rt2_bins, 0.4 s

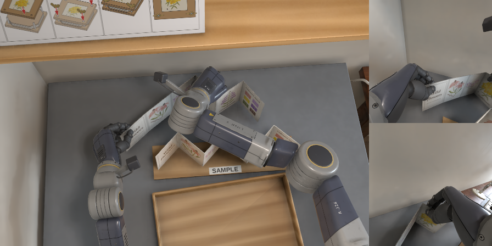R 687 -21 119, 34 4 -94, 56 -81 17, 0, tips 16 43 123, 22 54 126, 4 52 123, -13 49 121, -27 49 109. L 592 197 118, 47 -54 -69, -85 -48 -21, 0, tips 16 -43 123, 22 -54 125, 3 -51 124, -13 -48 122, -28 -50 110. Base. Camera 180 133 1229, 34 -7 -94, -20 -98 0

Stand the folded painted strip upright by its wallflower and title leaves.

0 128 127 133 129 128 127 255 128 128 128 128 127 128 128 128 128 128 128 128 128 128 128 129 129 133 128 128 126 255 128 128 128 128 128 128 128 128 128 128 128 128 128 128 128 128 128 128
